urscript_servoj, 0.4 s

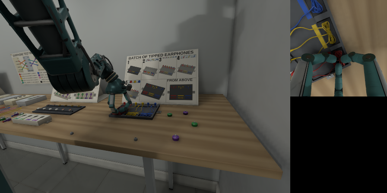R joints -83 26 75 -36 -99 -113, 183 411 12, -8 -17 -98, -99 -10 10, 15, tips 0 -15 137, 13 8 136, -15 9 137. Torso joints 685. Base. Camera 195 -172 255, 20 93 -30, 97 -24 -10
servoj([-1.4550, 0.4595, 1.3061, -0.6267, -1.7324, -1.9637])
rq_move(229)
set_thumb([0.000, -0.015, 0.137])
set_index([0.013, 0.008, 0.136])
set_middle([-0.015, 0.009, 0.137])
set_torso([0.685])
set_base([0.000, 0.000, 0.0000])

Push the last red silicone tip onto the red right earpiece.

servoj([-1.4552, 0.4640, 1.3291, -0.6303, -1.7551, -1.9794])
rq_move(230)
set_index([0.013, 0.008, 0.137])
set_middle([-0.014, 0.008, 0.137])
set_base([0.000, 0.000, -0.0001])
